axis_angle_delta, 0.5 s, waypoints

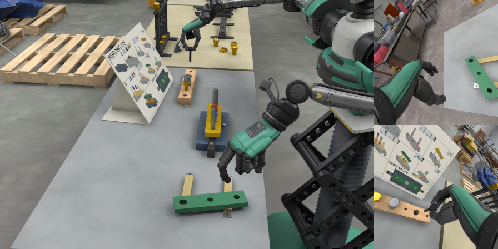R 466 -582 163, 0 1 -100, 91 -41 0, 15, tips 16 31 124, 24 62 125, 6 60 126, -10 40 59, -21 40 53. L 496 397 216, 0 1 -100, -98 -19 0, 66, tips 15 -6 125, 24 -87 125, 6 -87 126, -10 -40 66, -22 -39 59. Base. Camera 733 1114 782, -13 -85 -51, -99 14 0

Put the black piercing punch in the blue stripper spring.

right position: 2.3 12.0 1.5; rotation: 0.02 0.03 1.00 9.3; gripper: 0.0; thumb: 0.1 1.7 -0.6; index: -0.1 -0.8 -0.3; middle: 0.0 -1.0 -0.4; ring: 0.0 0.1 -0.2; little: 0.0 0.1 -0.2
left position: 0.0 0.0 0.0; gripper: 6.6; thumb: 0.0 0.0 0.0; index: 0.0 0.0 0.0; middle: 0.0 -0.1 0.0; ring: 0.0 0.0 0.0; little: 0.1 0.0 -0.1
base: 0.0 0.0 0.0
